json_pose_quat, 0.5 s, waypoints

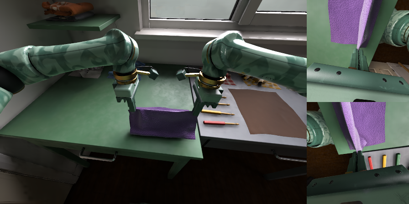R 482 -131 875, -12 4 -99, 99 0 -12, 2. L 479 109 876, -13 -4 -99, -99 1 13, 2. Base. Head 5 48. Camera 225 7 1199, 67 6 -74, 9 -100 0
{"right": {"position": [0.482, -0.131, 0.875], "rotation": [0.059, -0.707, -0.704, 0.028], "gripper": 0.002}, "left": {"position": [0.479, 0.109, 0.876], "rotation": [0.058, 0.703, -0.708, -0.032], "gripper": 0.002}, "base": [0.000, 0.000, 0.000], "head": [0.086, 0.836]}

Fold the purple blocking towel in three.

{"right": {"position": [0.519, -0.131, 0.847], "rotation": [0.105, -0.704, -0.699, 0.071], "gripper": 0.000}, "left": {"position": [0.515, 0.108, 0.848], "rotation": [0.101, 0.697, -0.706, -0.078], "gripper": 0.000}}
